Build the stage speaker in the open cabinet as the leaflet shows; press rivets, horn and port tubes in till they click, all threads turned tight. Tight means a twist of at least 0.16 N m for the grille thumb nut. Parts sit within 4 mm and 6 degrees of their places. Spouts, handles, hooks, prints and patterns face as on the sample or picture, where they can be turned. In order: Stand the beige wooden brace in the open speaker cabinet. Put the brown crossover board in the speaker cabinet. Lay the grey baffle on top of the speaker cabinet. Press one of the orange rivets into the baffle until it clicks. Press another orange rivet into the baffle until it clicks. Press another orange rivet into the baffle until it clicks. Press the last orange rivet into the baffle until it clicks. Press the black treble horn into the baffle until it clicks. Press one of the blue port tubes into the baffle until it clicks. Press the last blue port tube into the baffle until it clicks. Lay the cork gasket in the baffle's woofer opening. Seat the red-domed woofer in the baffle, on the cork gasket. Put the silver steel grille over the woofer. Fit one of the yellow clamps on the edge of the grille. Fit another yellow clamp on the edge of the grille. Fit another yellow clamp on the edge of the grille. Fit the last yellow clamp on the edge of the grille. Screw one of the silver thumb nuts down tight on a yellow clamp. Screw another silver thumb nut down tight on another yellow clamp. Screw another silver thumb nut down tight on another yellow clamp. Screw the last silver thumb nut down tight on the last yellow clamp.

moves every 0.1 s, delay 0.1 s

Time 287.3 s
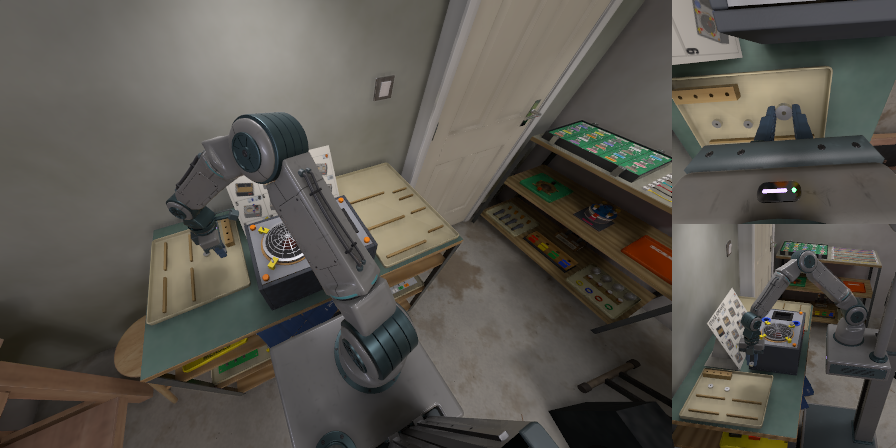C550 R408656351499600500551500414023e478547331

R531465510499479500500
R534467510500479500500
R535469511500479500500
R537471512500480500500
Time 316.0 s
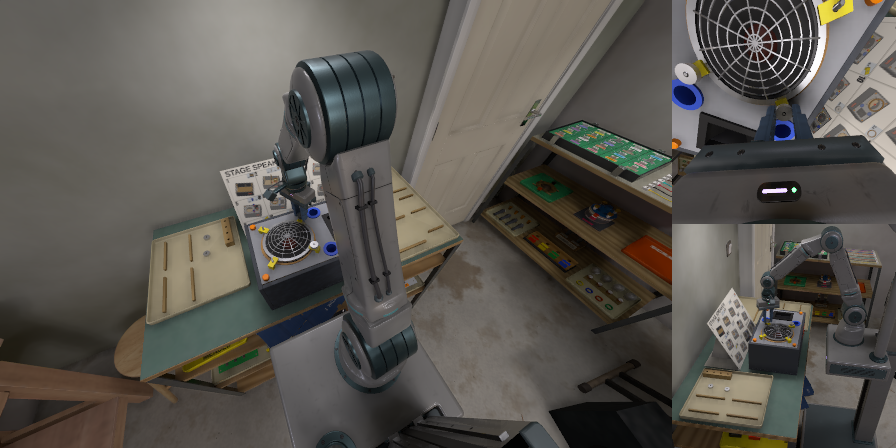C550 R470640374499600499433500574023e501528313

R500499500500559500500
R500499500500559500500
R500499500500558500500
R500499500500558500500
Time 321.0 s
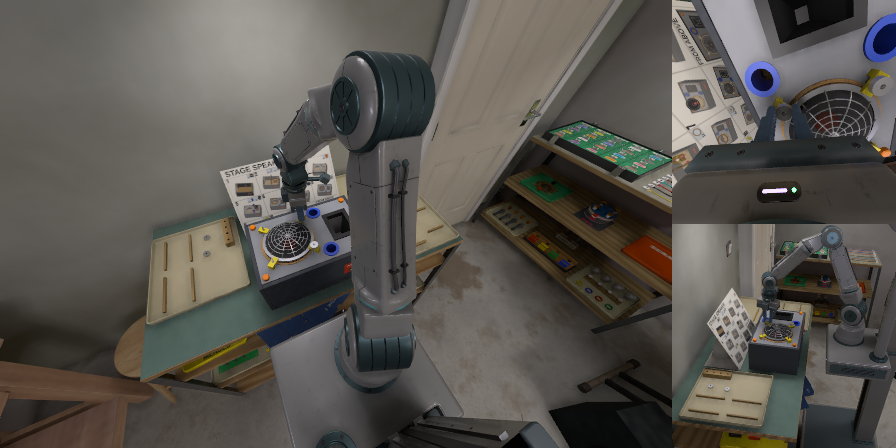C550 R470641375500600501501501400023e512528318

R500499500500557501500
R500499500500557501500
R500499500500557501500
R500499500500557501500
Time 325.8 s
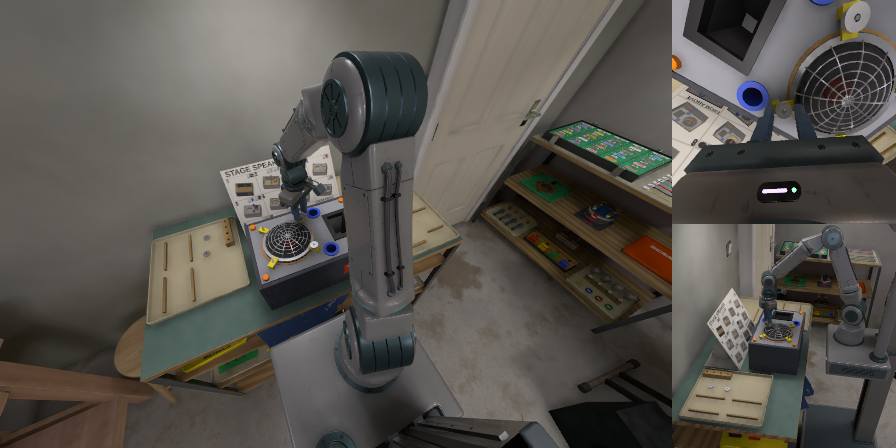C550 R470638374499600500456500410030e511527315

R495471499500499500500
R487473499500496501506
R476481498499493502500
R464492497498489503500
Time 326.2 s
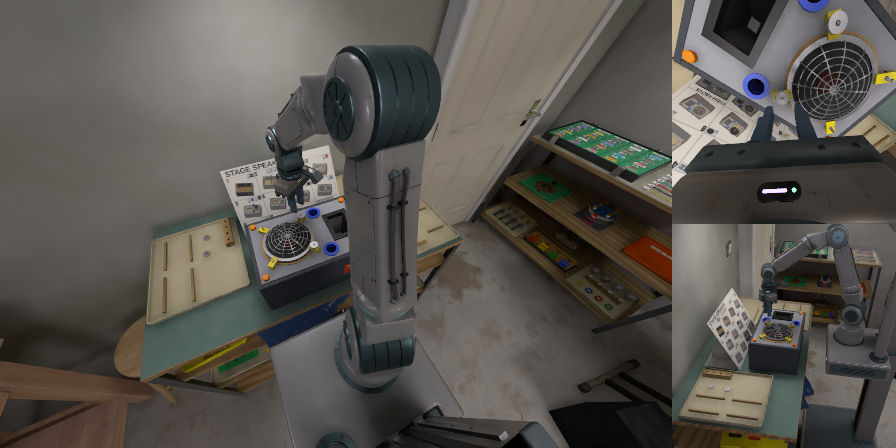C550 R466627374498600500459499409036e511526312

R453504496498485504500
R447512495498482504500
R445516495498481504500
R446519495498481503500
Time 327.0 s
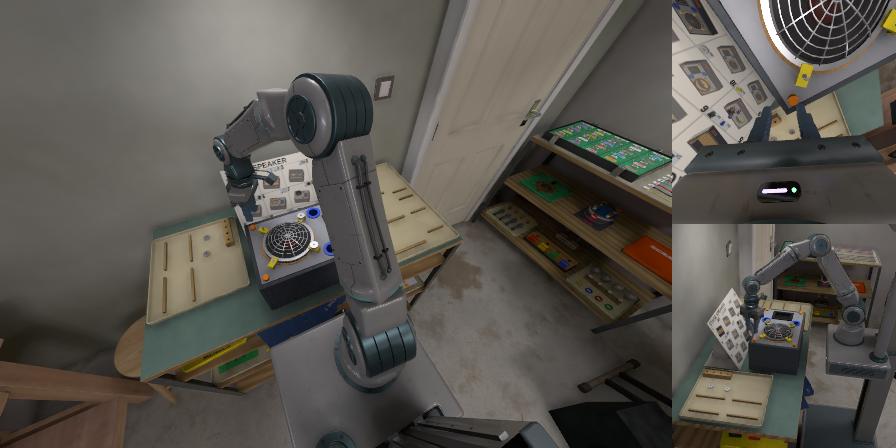C550 R426638369492599493506493400036e493540331

R453530495501484501500
R453532495502484500500
R455533496502485500500
R456535496503486499500
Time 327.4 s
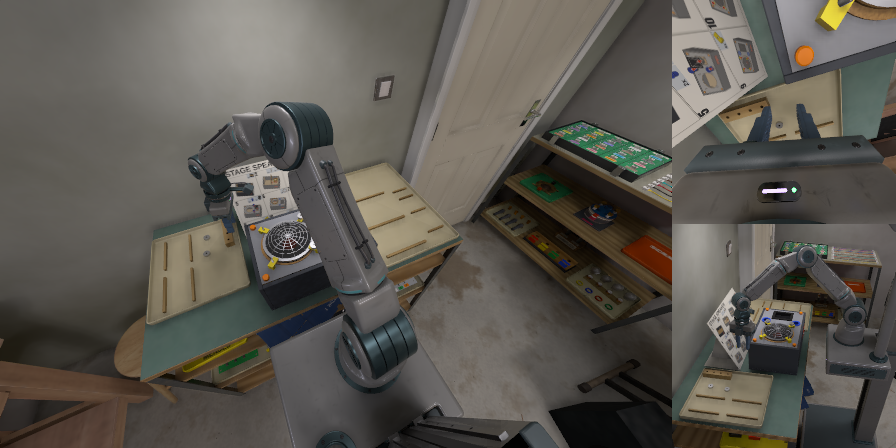C550 R406650367494600492529495405036e478553338

R457535496503486499500
R457537496503487499500
R459538497504488499500
R462536497504489498500
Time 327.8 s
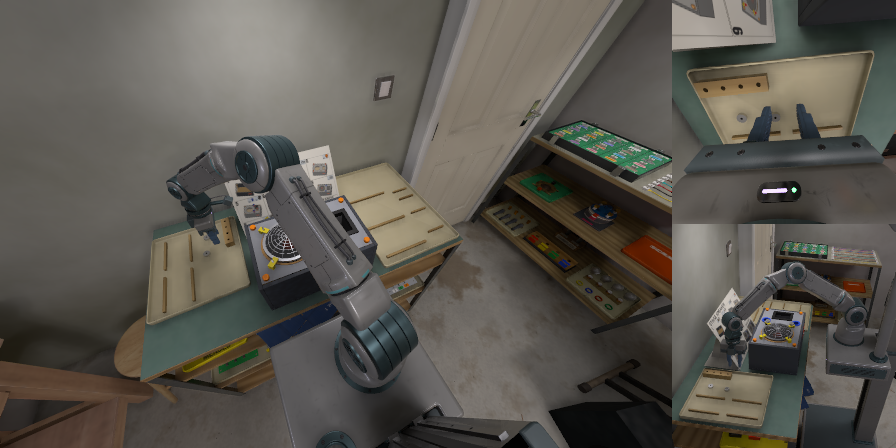C550 R389665365497600495547497412036e463570339

R467531497504490498500
R474524498504493499500
R483516499503496499500
R491508499
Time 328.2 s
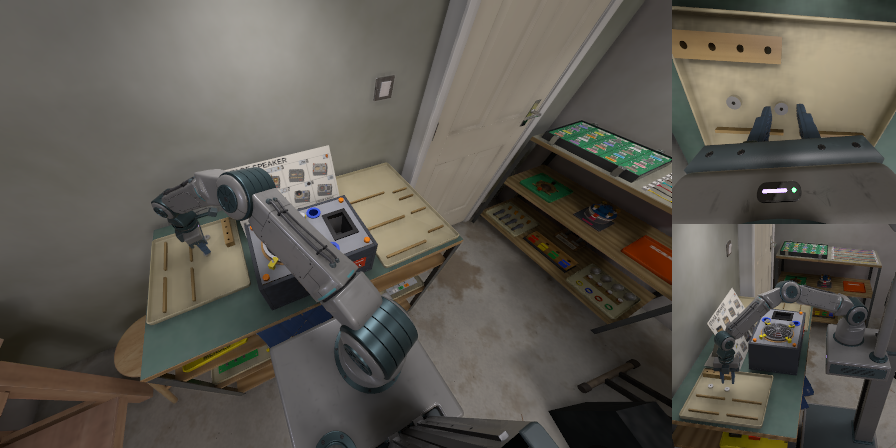C550 R377677364500600500557500418036e452584336

R497504499500499500500
hold
hold
hold
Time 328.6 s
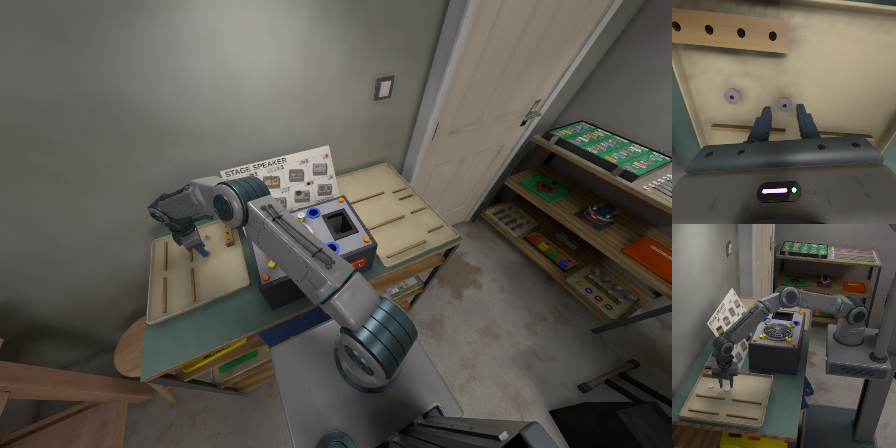C550 R375679364500600500558500419036e451585336

hold
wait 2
R500499501
hold
hold
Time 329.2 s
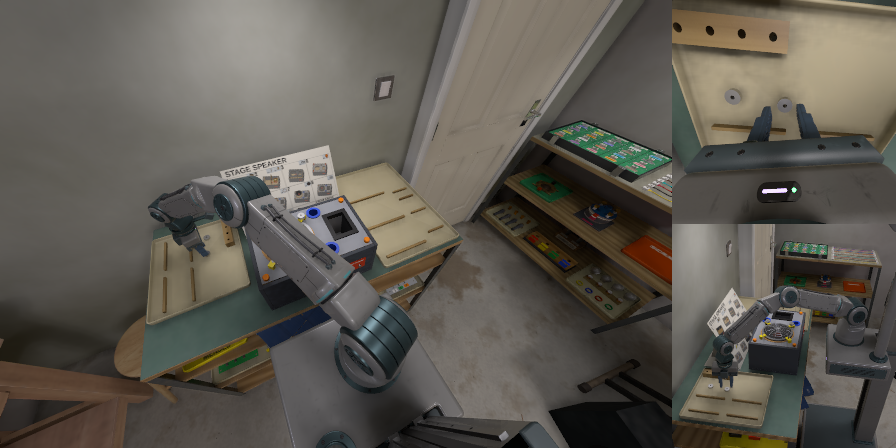C550 R375679364500600500558500419036e451585336

hold
R501503500
R502507500
R502511500
R501512500
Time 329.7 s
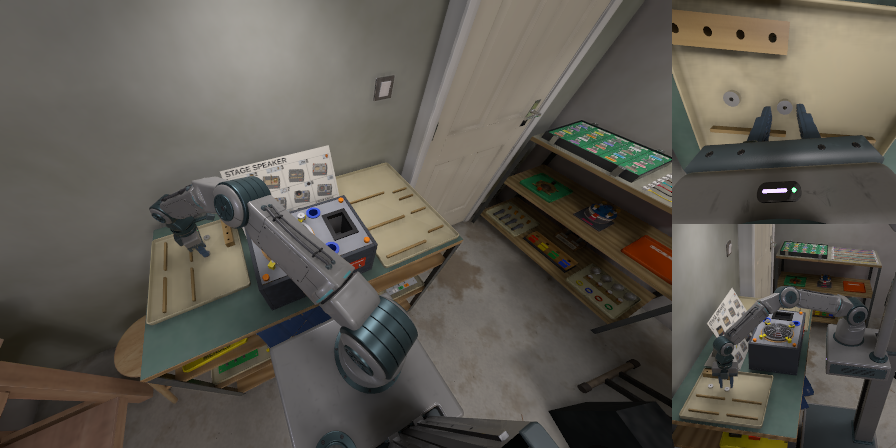C550 R375681364500600500558500419036e451586336

R500510500
R499506500
R500502500
R500501500
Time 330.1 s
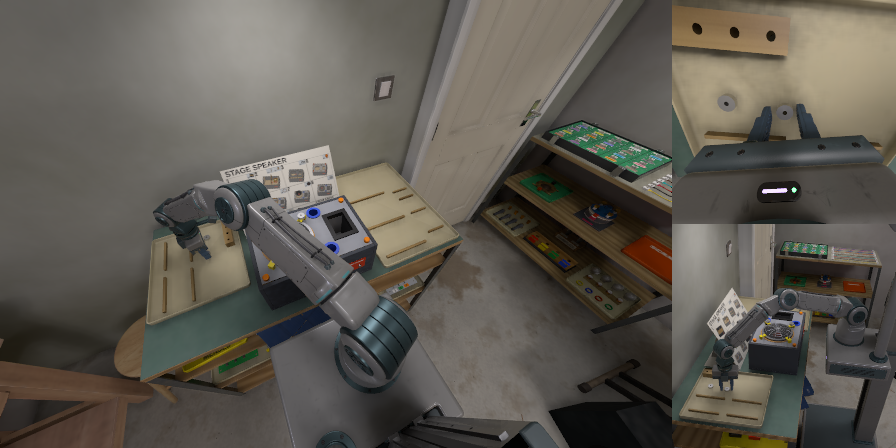C550 R375684364500600500558500419036e450588336

R500500500500500500494
hold
hold
hold
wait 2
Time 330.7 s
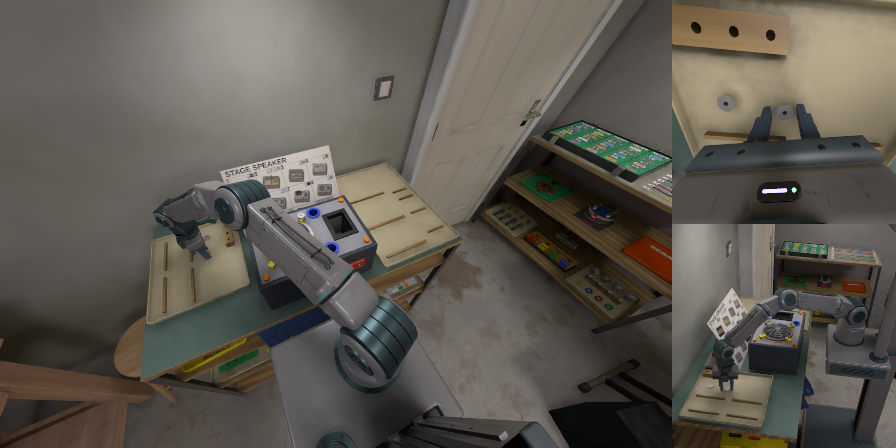C550 R375684364500600500558500419031e450588336

R501500500500500501494
hold
R501500500500500500494
hold
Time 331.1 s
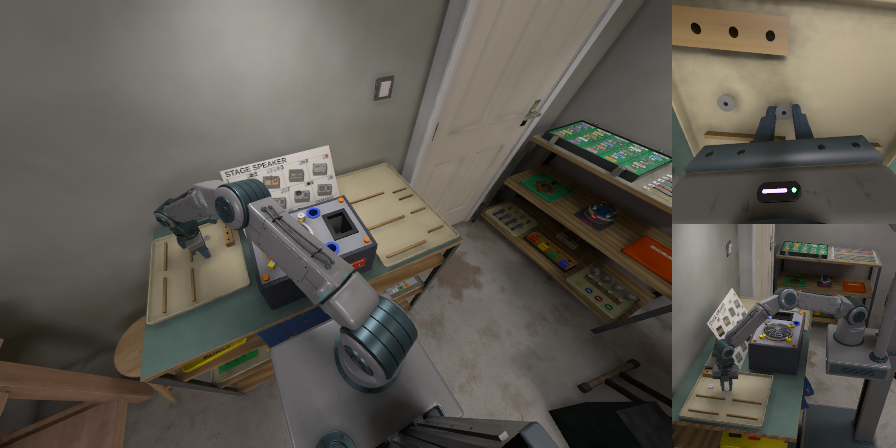C550 R375684364499600500558501419023e450587337

R500500500500500500494
R500500500
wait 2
R500497500
R501493500500499500500
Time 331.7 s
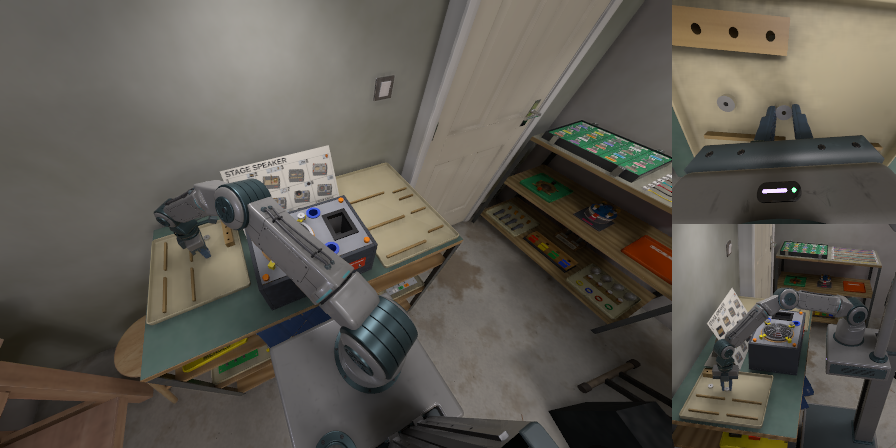C550 R375684364500600500558500419023e451587337

R503488500500497500500
R507484500500494499500
R512480499500490499500
R517476498500486499500
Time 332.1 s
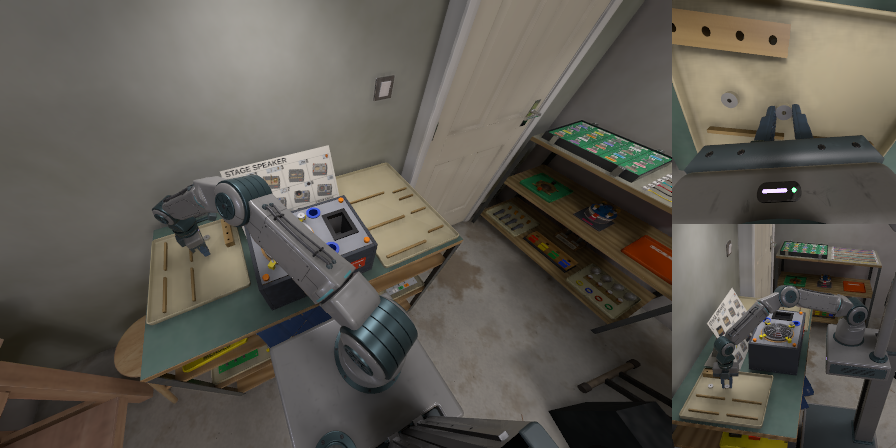C550 R377679364500600500563500422023e453582337

R523474498500483499500
R528472498500481499500e527468506
R532469497500480499500e531466506
R534467497500480499500
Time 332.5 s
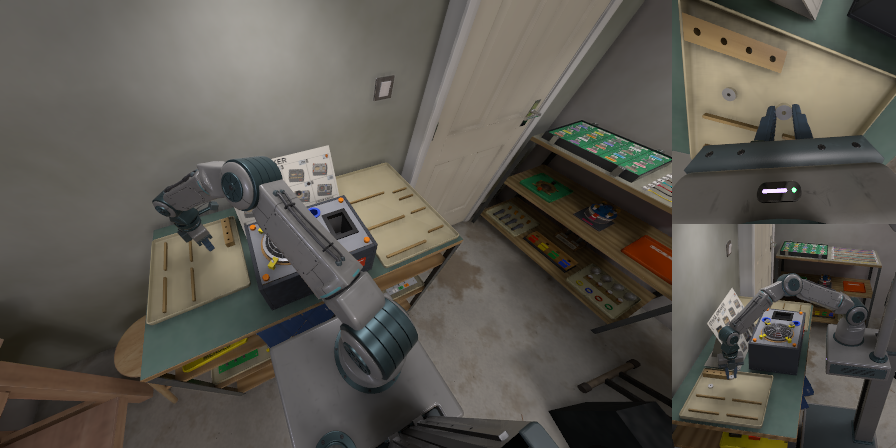C550 R387668363501600501580500440023e464568339

R536465496500480499500
R538465496500480499500
R539464496499481499500
R540465496499481498500
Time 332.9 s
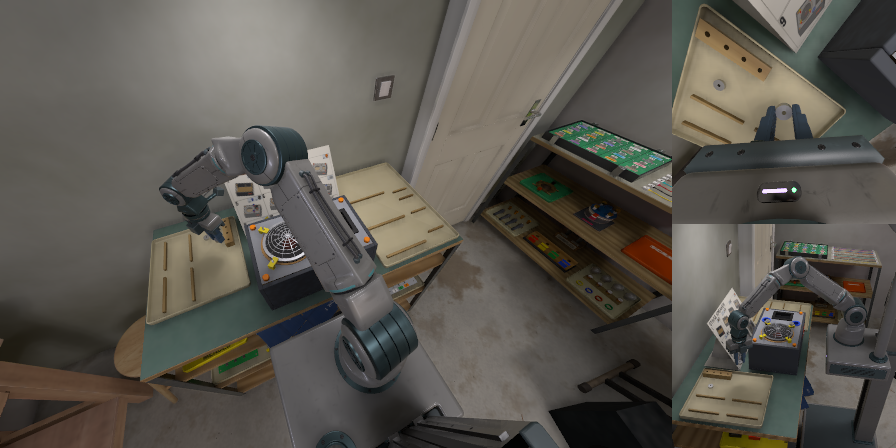C550 R402654362501600502594500465023e479553338

R540467495499480499500
R539470495499480499500
R539473496499480499500
R538476496499481500500
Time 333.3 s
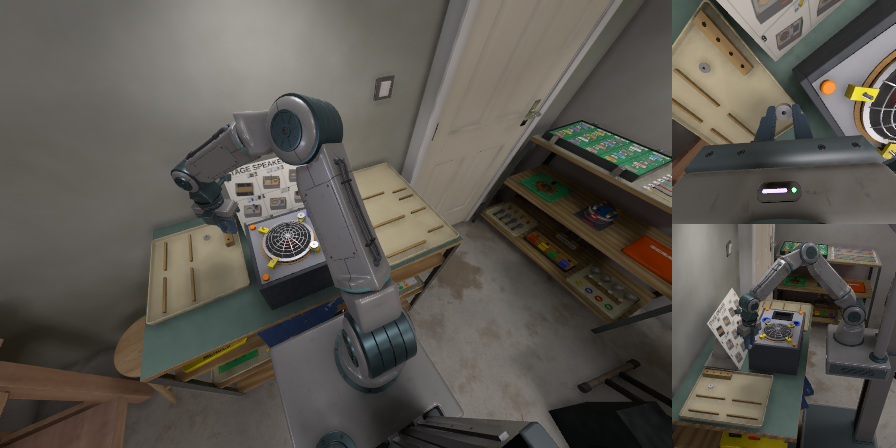C550 R418641360501600502600499493023e494542334

R536480496498481500500
R535483496498481500500
R532489498499481500500
R529494498499482500500
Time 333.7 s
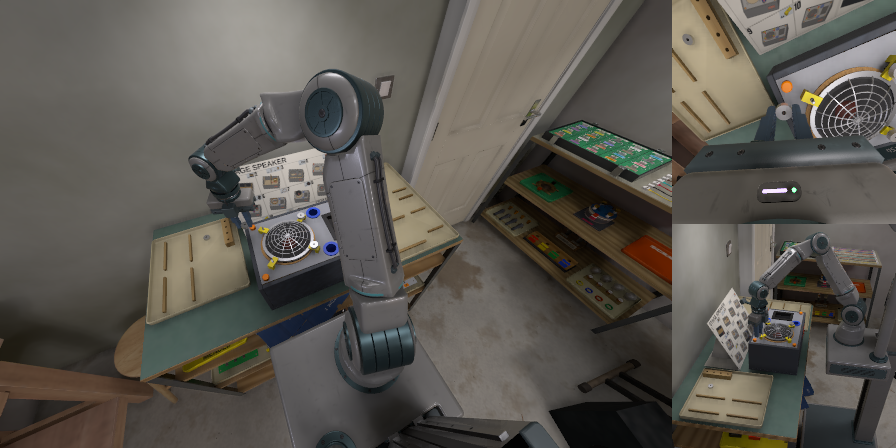C550 R433633359500600501598499520023e507535329

R523499498499485501500
R517503499499488501500
R510506500499493500500
R504506500
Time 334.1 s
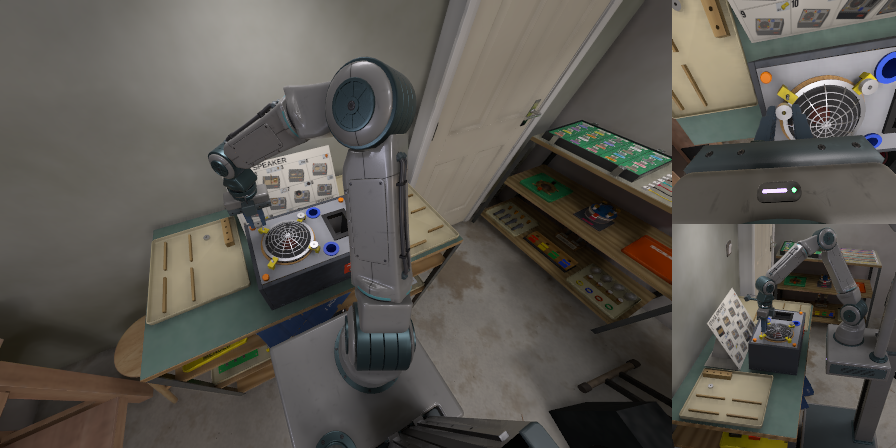C550 R441633358499600500592501539023e513533327

R501504500500499500500
hold
hold
hold
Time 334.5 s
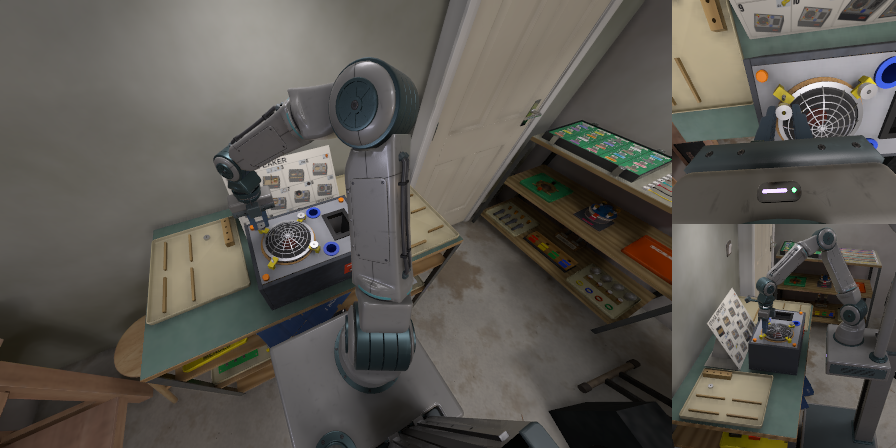C550 R442634358499600500591501541023e513533328

hold
R500500500500498500500
R500500501500495500500
R499501502500491500500
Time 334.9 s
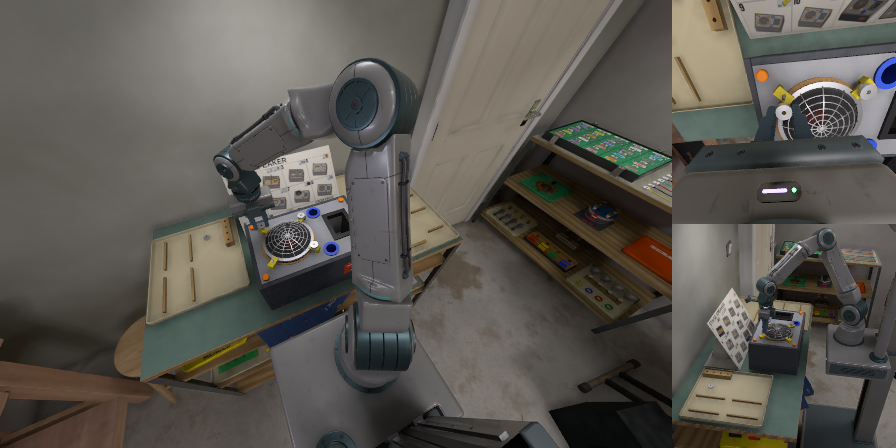C550 R442634358499600500590501544023e514533328

R499502503500487500500
R499502504500484501500
R499502504500482501500
R498501504500482501500
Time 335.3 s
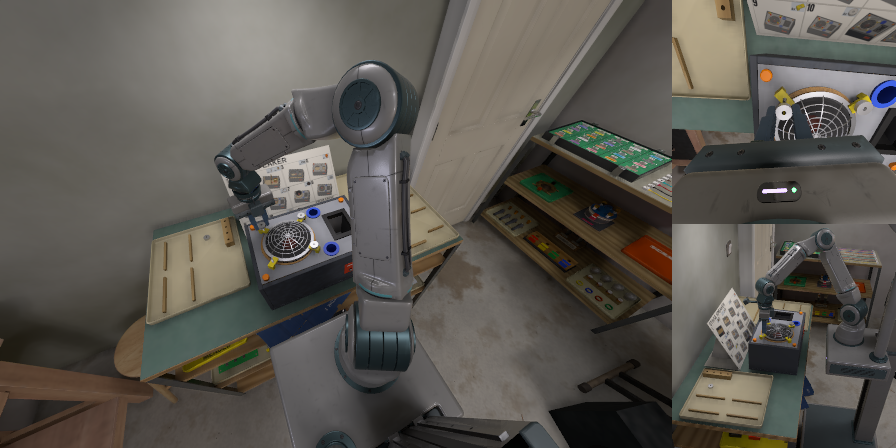C550 R441635360498600500579501562023e515535331

R499501504501484500500
R499501503501489500500
R500501501500493500500
R500502500500496500500
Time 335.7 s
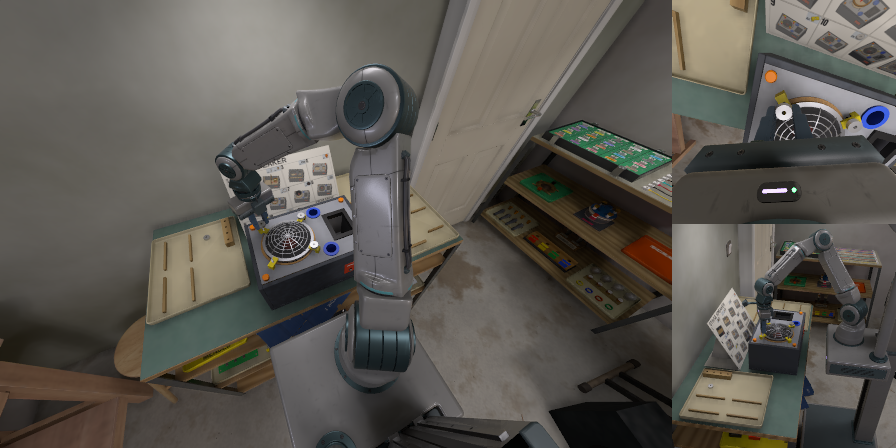C550 R441635361498600501567501574023e516537333

R500503500
R500504500
R500504500
R500505500
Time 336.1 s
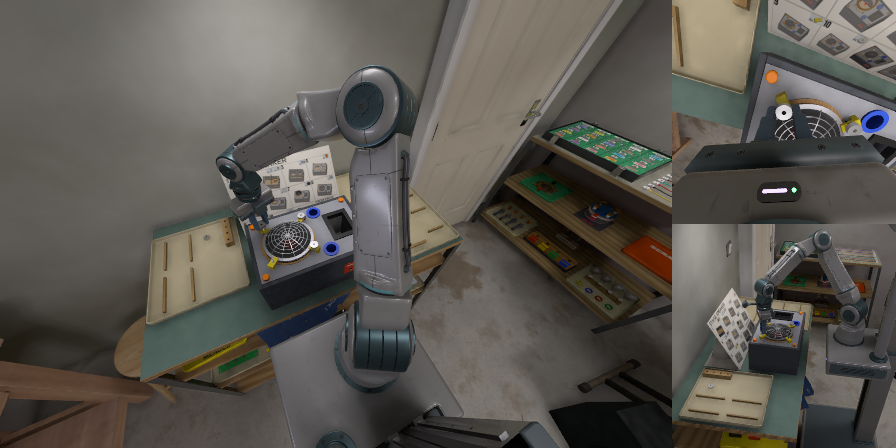C550 R441637361498600501566501575023e516537334

R500506500
R500506500
R500504500500504500500
R501502500500523500500
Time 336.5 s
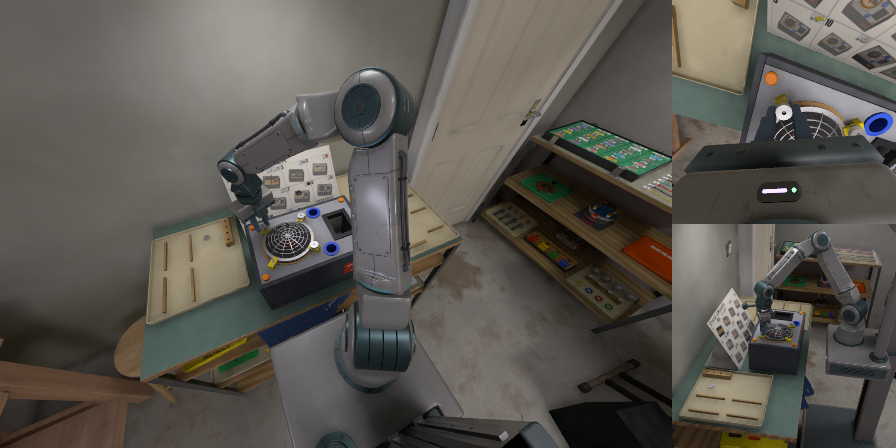C550 R441639361498600501567501574023e515538335

R501502500499544500500
R501502500499556501500
R501502500500559501500
R501501500500560501500
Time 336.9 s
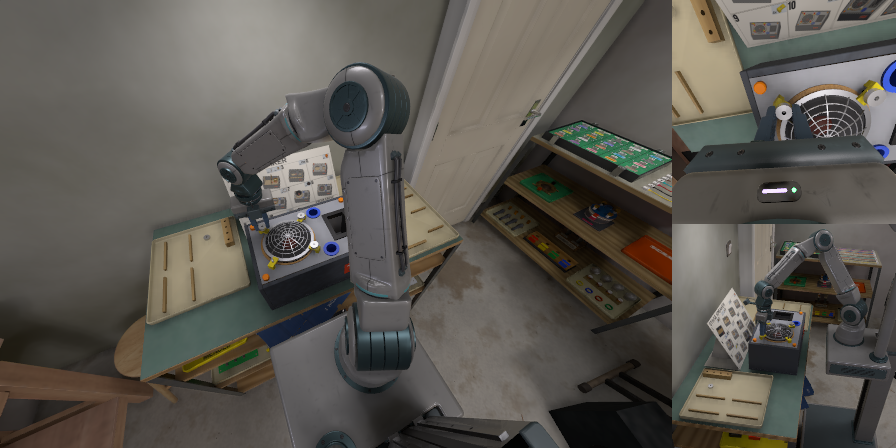C550 R441639361499600501599501515023e510534329

R501501500499560501500
R501501500499560501500
R501501500500560502500
R501501500500560502500
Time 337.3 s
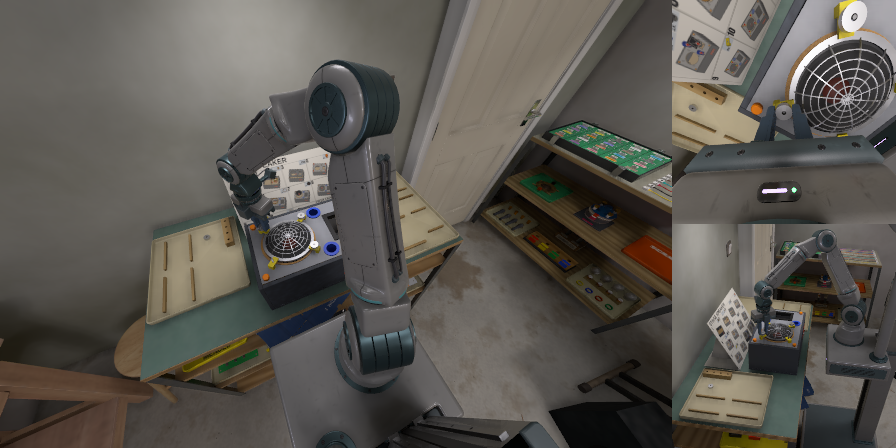C550 R441639361500600501578501437023e505532323

R501501500500560501500
R501501500501560501500
R501501500501560501500
R501501500501560501500
